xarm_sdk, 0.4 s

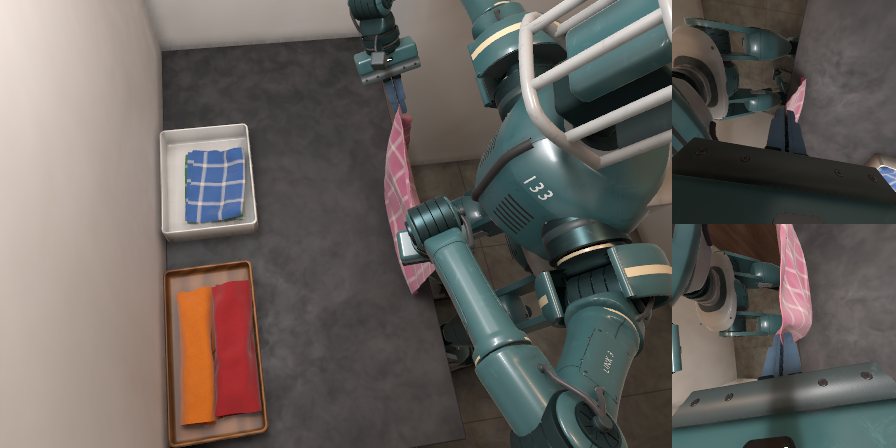R 244 -224 244, -29 49 -82, 96 8 -28, 2. L 243 89 243, -28 -11 -95, 96 -5 -27, 2. Camera 511 372 1063, -12 -40 -91, -99 15 6
right.set_servo_cartesian([243.7, -224.5, 243.6, -161.0, -29.3, 85.3])
right.set_gripper_position(15)
left.set_servo_cartesian([243.2, 89.4, 243.2, -163.9, 6.8, 88.7])
left.set_gripper_position(15)

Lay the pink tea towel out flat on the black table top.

right.set_servo_cartesian([262.1, -225.4, 222.0, -161.0, -28.2, 85.3])
right.set_gripper_position(0)
left.set_servo_cartesian([262.3, 90.9, 223.4, -164.1, 6.4, 88.7])
left.set_gripper_position(0)
